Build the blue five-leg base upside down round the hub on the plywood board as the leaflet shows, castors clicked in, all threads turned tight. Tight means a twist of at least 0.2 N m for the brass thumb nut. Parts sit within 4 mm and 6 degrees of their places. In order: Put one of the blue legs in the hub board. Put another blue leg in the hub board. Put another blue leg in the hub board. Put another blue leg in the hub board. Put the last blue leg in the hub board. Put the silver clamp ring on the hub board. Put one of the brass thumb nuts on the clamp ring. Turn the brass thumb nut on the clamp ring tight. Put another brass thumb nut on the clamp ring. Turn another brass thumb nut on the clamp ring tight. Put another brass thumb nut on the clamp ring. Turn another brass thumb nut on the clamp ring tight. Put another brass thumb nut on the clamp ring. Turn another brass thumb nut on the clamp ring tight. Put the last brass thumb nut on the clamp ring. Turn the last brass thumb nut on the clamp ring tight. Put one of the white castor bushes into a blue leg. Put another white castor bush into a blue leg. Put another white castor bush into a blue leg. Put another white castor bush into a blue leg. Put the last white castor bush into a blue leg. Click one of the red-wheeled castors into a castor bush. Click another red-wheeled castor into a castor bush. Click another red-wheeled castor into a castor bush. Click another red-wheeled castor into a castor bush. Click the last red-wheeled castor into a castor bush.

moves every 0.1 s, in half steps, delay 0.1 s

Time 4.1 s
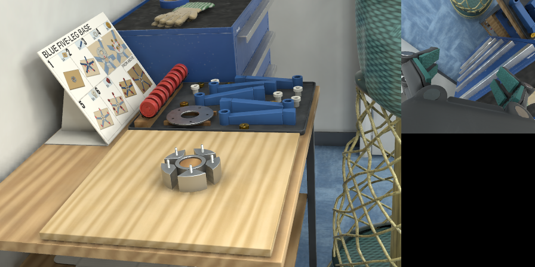C525 R586581741500600501402500482112e682458714

B500500490
B498500497
B493500500
B485500501
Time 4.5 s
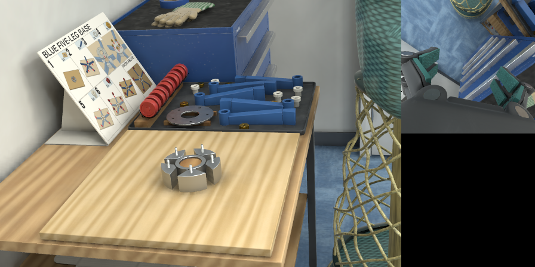C525 R589581742500600500401500484112e685458712

B476500501
B468500501
B461500501
B454500501
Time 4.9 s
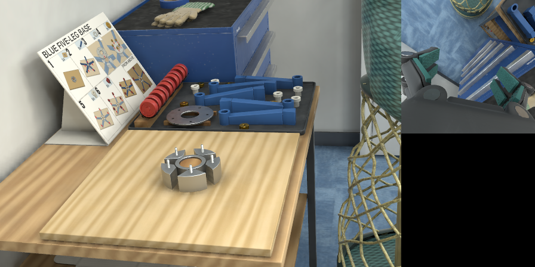C525 R591581730500600500401500484112e687458703

B447500501
R499498497 B442500501
B438500501
B434500501
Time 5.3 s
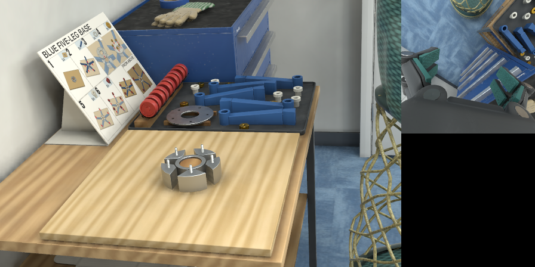C525 R594581707500600501401500484112e690458681

B431500501
B429500501
B428500501
B428500501
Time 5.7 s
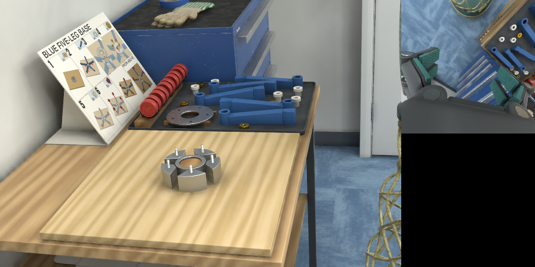C525 R599581677500600501401500484112e694458652

B430500501
B433500501
B436500501
B440500501
